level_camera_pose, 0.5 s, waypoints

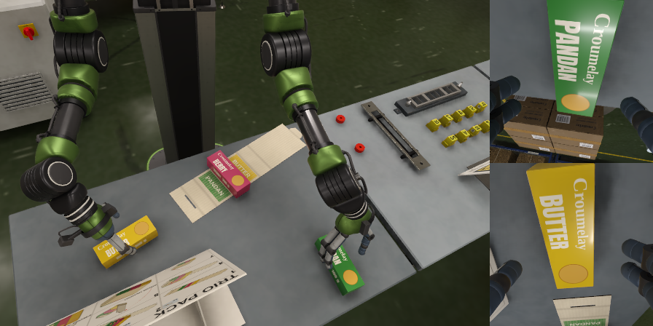R -246 780 311, 21 96 16, -63 1 78, 91, tips 0 -55 145, 12 53 146, -12 53 147. L 313 779 270, 3 90 -44, 94 13 32, 91, tips 0 54 145, 12 -54 147, -12 -54 147. Base. Camera 857, 6 82 57, 100 -8 0
R438695328521596516437501578091t500500500i500500500m500500500 L578695318503590456594513532091t500500500i500500500m500500500 B500500500

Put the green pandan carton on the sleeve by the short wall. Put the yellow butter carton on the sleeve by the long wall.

R439705328520597516437500578047t500523500i500476500m500477500 L578704318503590456594512531048t500477500i500523500m500523500
